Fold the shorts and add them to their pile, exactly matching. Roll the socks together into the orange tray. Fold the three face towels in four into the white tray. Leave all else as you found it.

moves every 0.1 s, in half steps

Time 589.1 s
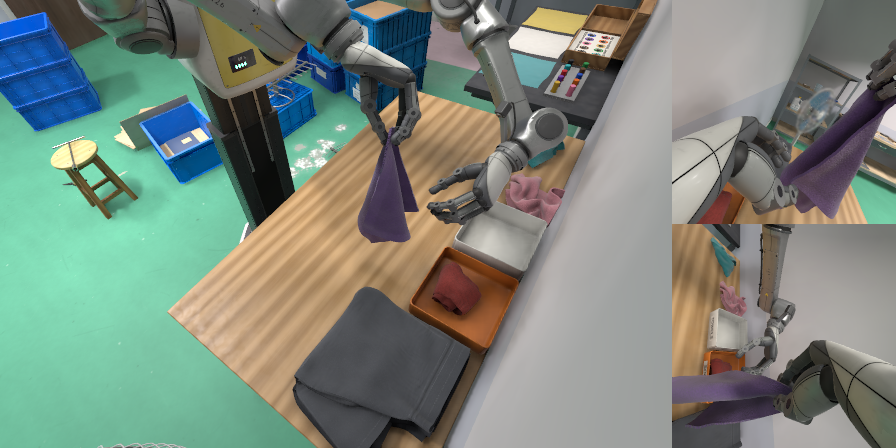C551 R519586370504584446600500509000t518545633i525561635m506561635r489556631e417497373 L544627371415551514516500599032t515472634i525424635m506424635r489424632e561569463

Rt501513495 L483500490t500493498i500504499m500503499
Rt501513495 Lt500501500i500501500m500501500
Rt501513495 L497496503500500500500m500500501
Rt501513495 Lm500499501
Rt501513495 L497498503m500499500
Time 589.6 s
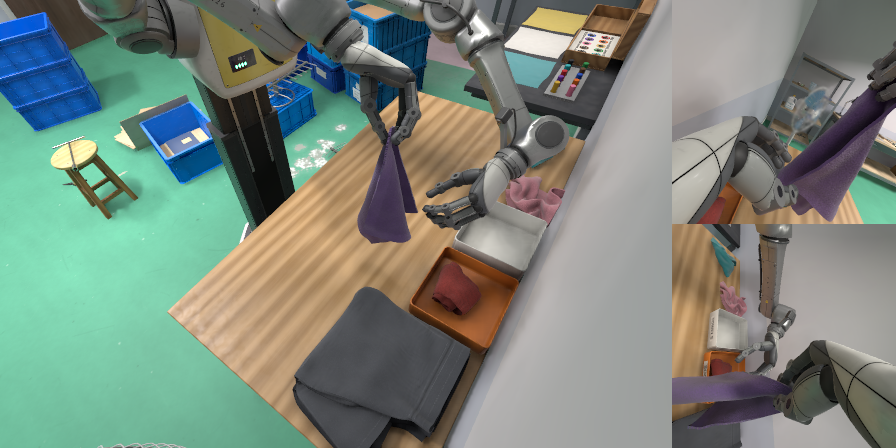C551 R519586370504584446600500509000t518545633i525561635m506561635r489556631e417497373 L543627370415550517519500598031t515473634i525425635m506425636r489424632e558572460

Rt501513495
Rt501513495
Rt501513495 L498498505
Rt501513495 L497498508
Rt501513495
Rt501513495
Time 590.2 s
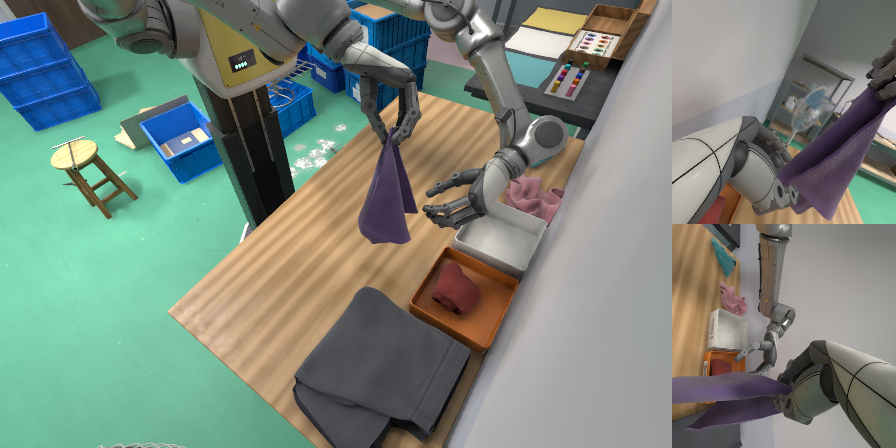C551 R519586370504584446600500509000t518545633i525561635m506561635r489556631e417497373 L543627370415550517519500598033t515474634i525425635m506424635r489424632e558572460

Rt501513495
Rt501513495
Rt501513495
Rt501513495
Rt501513495
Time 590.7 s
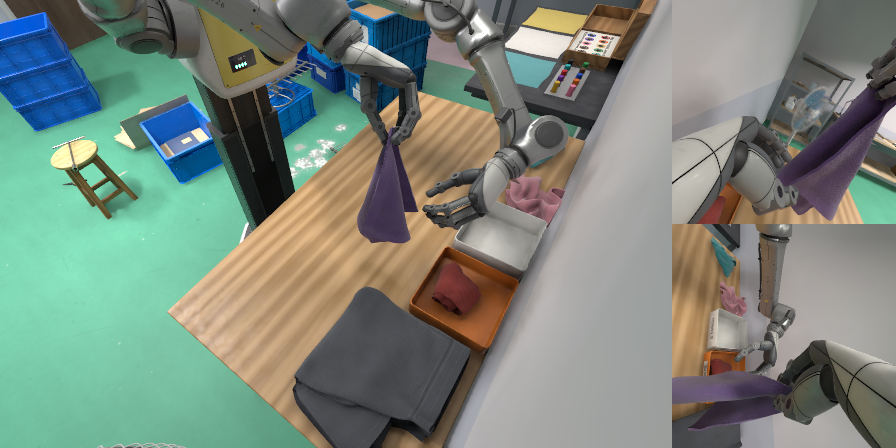C551 R519586370504584446600500509000t518545633i525561635m506561635r489556631e417497373 L543627370415550517519500598033t515474634i525425635m506424635r489424632e558572460

Rt501513495
Rt501513495
Rt501513495
Rt501513495
Rt501513495
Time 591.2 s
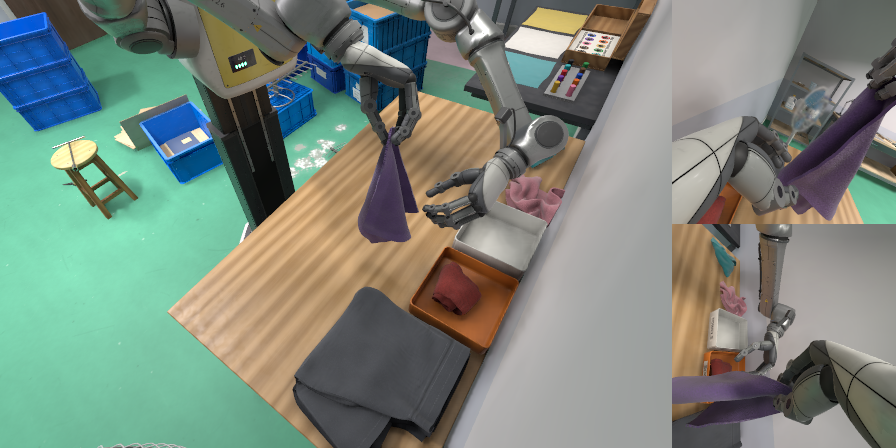C551 R519586370504584446600500509000t518545633i525561635m506561635r489556631e417497373 L543627370415550517519500598033t515474634i525425635m506424635r489424632e558572460

Rt501513495
Rt501513495
Rt501513495
Rt501513495
Rt501513495
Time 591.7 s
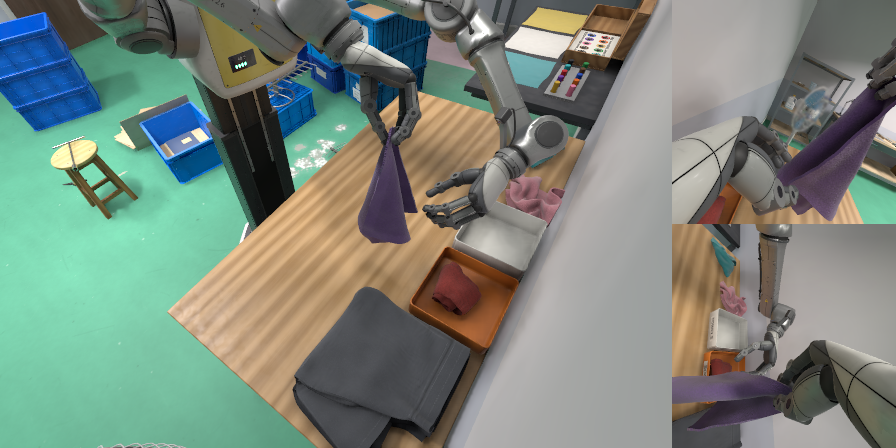C551 R519586370504584446600500509000t518545633i525561635m506561635r489556631e417497373 L543627370415550517519500598033t515474634i525425635m506424635r489424632e558572460

Rt501513495
Rt501513495
Rt501513495
Rt501513495
Rt501513495
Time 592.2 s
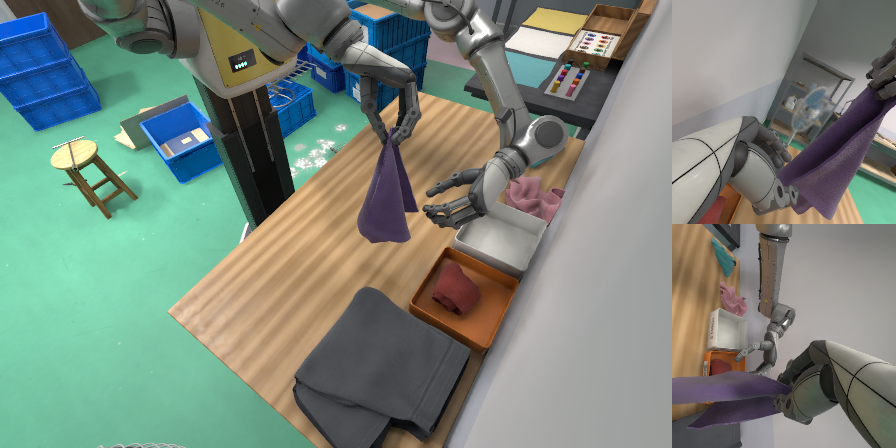C551 R519586370504584446600500509000t518545633i525561635m506561635r489556631e417497373 L543627370415550517519500598033t515474634i525425635m506424635r489424632e558572460

Rt501513495
Rt501513495
Rt501513495
Rt501513495 L493498505
Rt501513495 L485504506500502500500
Rt501513495 L478508510500504500500
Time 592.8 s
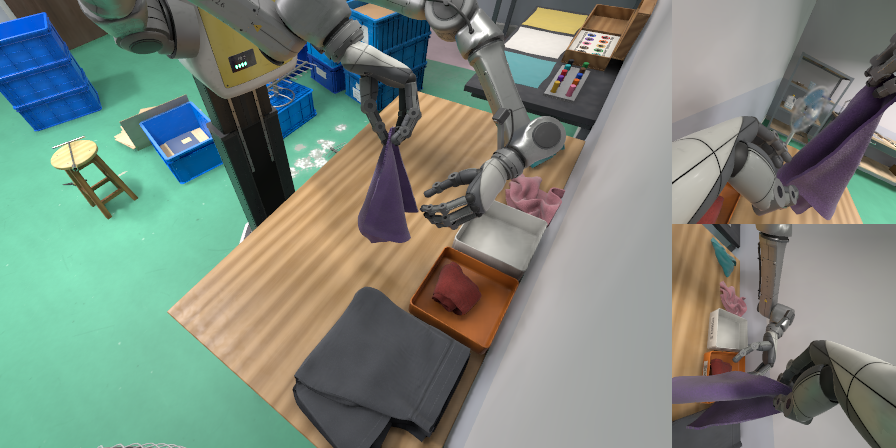C551 R519586370504584446600500509000t518545633i525561635m506561635r489556631e417497373 L541628371415550518520500598033t515474634i525425635m506424635r489424632e558572460

Rt501513495 L471514513500506500500
Rt501513495 L465516515499506498500
Rt501513495 L464516518499506498500
Rt501513495 L468514516500504500500
Rt501513495 L472512512500504500500
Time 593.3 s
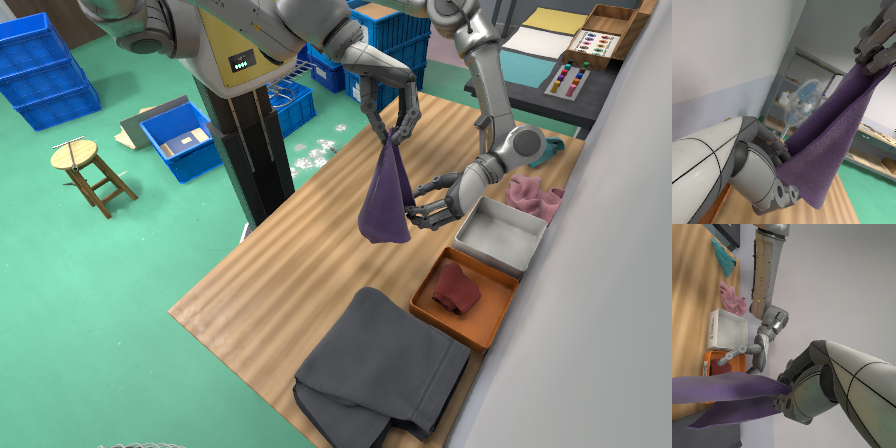C551 R519586370504584446600500509000t518545633i525561635m506561635r489556631e417497373 L533632374416550521525500597033t515474634i525425635m506424635r489424632e560571462

Rt501513495 L480508509500504500500
Rt501513495 L487502506
Rt501513495
Rt501513495
Rt501513495
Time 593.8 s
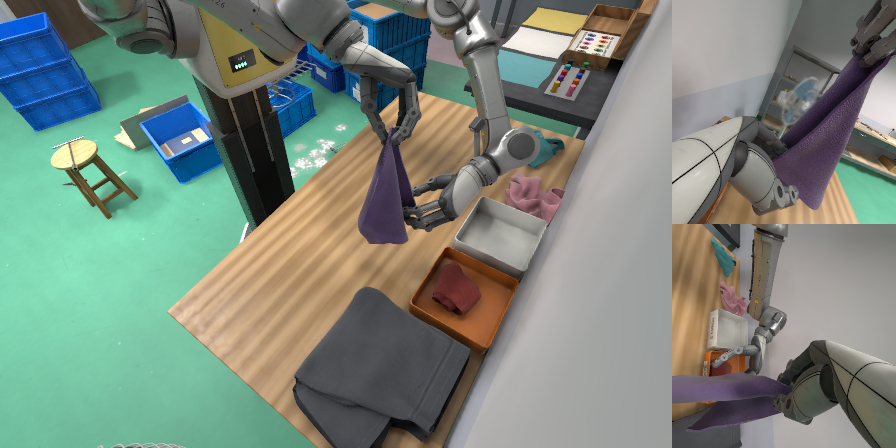C551 R519586370504584446600500509000t518545633i525561635m506561635r489556631e417497373 L531633375417550523526500596033t515474634i525425635m506424635r489424632e559571462

Rt501513495
Rt501513495
Rt501513495
Rt501513495
Rt501513495
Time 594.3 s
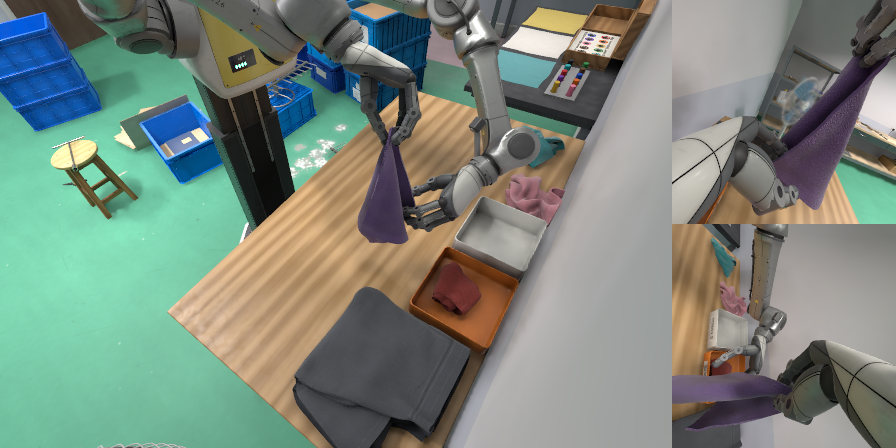C551 R519586370504584446600500509000t518545633i525561635m506561635r489556631e417497373 L531633375417550523526500596033t515474634i525425635m506424635r489424632e559571462

Rt501513495
Rt501513495
Rt501513495
Rt501513495
Rt501513495
